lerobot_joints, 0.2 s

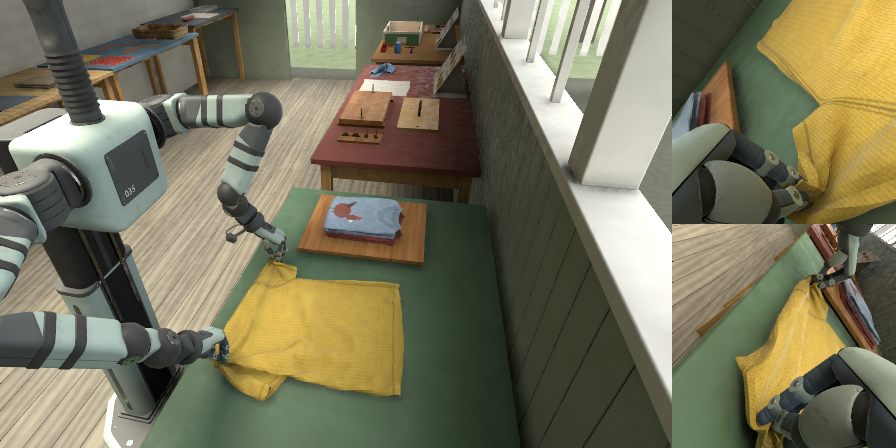R joints 91 69 47 117 16 -8 -134, 356 -205 833, 9 8 -99, 16 98 9, 0, tips 7 42 102, 18 38 104, 5 48 108, -11 38 103. L joints 102 3 29 129 58 54 43, 374 156 831, 0 0 -100, -99 -16 0, 0, tips 13 -36 104, 18 -45 106, 5 -43 106, -11 -38 102. Torso joints 786. Base. Camera 765 -716 1610, -19 80 -58, 98 22 -2
{"right_j1.pos": 90.6, "right_j2.pos": 68.8, "right_j3.pos": 47.1, "right_j4.pos": 116.9, "right_j5.pos": 16.2, "right_j6.pos": -7.5, "right_j7.pos": -133.6, "right_grip.pos": 0, "right_thumb_x.pos": 7.4, "right_thumb_y.pos": 42.0, "right_thumb_z.pos": 101.9, "right_index_x.pos": 17.5, "right_index_y.pos": 37.6, "right_index_z.pos": 103.8, "right_middle_x.pos": 4.7, "right_middle_y.pos": 47.6, "right_middle_z.pos": 108.0, "right_ring_x.pos": -10.6, "right_ring_y.pos": 37.8, "right_ring_z.pos": 102.7, "left_j1.pos": 101.8, "left_j2.pos": 2.7, "left_j3.pos": 28.6, "left_j4.pos": 129.2, "left_j5.pos": 57.6, "left_j6.pos": 54.1, "left_j7.pos": 43.3, "left_grip.pos": 0, "left_thumb_x.pos": 12.9, "left_thumb_y.pos": -36.3, "left_thumb_z.pos": 104.4, "left_index_x.pos": 18.3, "left_index_y.pos": -45.1, "left_index_z.pos": 106.4, "left_middle_x.pos": 5.0, "left_middle_y.pos": -42.5, "left_middle_z.pos": 105.9, "left_ring_x.pos": -10.5, "left_ring_y.pos": -37.9, "left_ring_z.pos": 102.1, "t1.pos": 786.4, "forward.pos": 0.0, "left.pos": 0.0, "turn_left.pos": 0.0}

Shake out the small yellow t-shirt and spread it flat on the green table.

{"right_j1.pos": 92.6, "right_j2.pos": 69.8, "right_j3.pos": 47.2, "right_j4.pos": 119.0, "right_j5.pos": 18.3, "right_j6.pos": -7.2, "right_j7.pos": -132.3, "right_grip.pos": 0, "right_thumb_x.pos": 17.2, "right_thumb_y.pos": 70.6, "right_thumb_z.pos": 83.1, "right_index_x.pos": 15.1, "right_index_y.pos": 19.9, "right_index_z.pos": 93.8, "right_middle_x.pos": 4.0, "right_middle_y.pos": 30.1, "right_middle_z.pos": 98.4, "right_ring_x.pos": -10.6, "right_ring_y.pos": 37.7, "right_ring_z.pos": 102.6, "left_j1.pos": 105.8, "left_j2.pos": 5.4, "left_j3.pos": 29.2, "left_j4.pos": 132.0, "left_j5.pos": 54.6, "left_j6.pos": 51.2, "left_j7.pos": 39.1, "left_grip.pos": 0, "left_thumb_x.pos": 18.6, "left_thumb_y.pos": -72.0, "left_thumb_z.pos": 81.2, "left_index_x.pos": 15.4, "left_index_y.pos": -20.0, "left_index_z.pos": 93.4, "left_middle_x.pos": 3.9, "left_middle_y.pos": -31.1, "left_middle_z.pos": 99.3, "left_ring_x.pos": -10.5, "left_ring_y.pos": -37.9, "left_ring_z.pos": 102.1, "t1.pos": 786.5, "forward.pos": 0.0, "left.pos": 0.0, "turn_left.pos": 0.0}
